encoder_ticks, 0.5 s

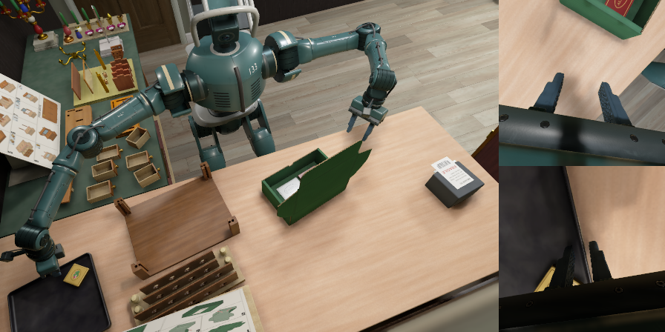R joints 96 73 -117 39 96 -69 50, 390 -762 22, 3 -25 -97, -99 -13 1, 22. L joints 115 80 -104 113 106 -85 -33, 399 338 142, 10 -23 -97, -92 -40 0, 52. Torso joints 320. Base. Camera 913 -260 968, -54 19 -82, 40 92 -5
3144,2880,717,2496,3139,1265,2618,22,3352,2957,863,3336,3248,1076,1672,52,320,0,0,2048

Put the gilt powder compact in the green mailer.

3242,2912,747,2581,3062,1184,2557,50,3352,2956,863,3336,3248,1076,1673,52,320,0,0,2048
